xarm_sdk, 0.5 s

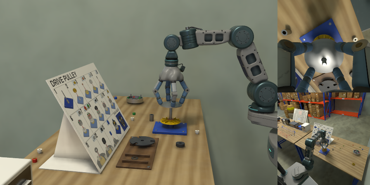R 600 4 135, -1 -2 -100, -38 93 -2, 76, tips 0 -48 157, 49 0 157, 0 47 157, -46 0 157. Base. Camera 362 1422 473, 26 -94 -21, -96 -27 1
arm.set_servo_cartesian([600.2, 3.6, 134.8, -179.1, -0.7, -157.8])
arm.set_gripper_position(401)
arm.move_thumb(0.0, -47.7, 156.7)
arm.move_index(48.6, 0.0, 156.9)
arm.move_middle(0.0, 46.9, 156.9)
arm.move_ring(-46.0, 0.0, 157.0)
base.move(0.0, 0.0, 0.0)

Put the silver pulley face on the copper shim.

arm.set_servo_cartesian([601.3, 3.3, 97.3, -179.0, -0.6, -157.8])
arm.set_gripper_position(323)
arm.move_thumb(0.0, -25.8, 150.7)
arm.move_index(14.6, 0.0, 145.8)
arm.move_middle(0.0, 13.9, 145.7)
arm.move_ring(-13.1, 0.0, 145.7)
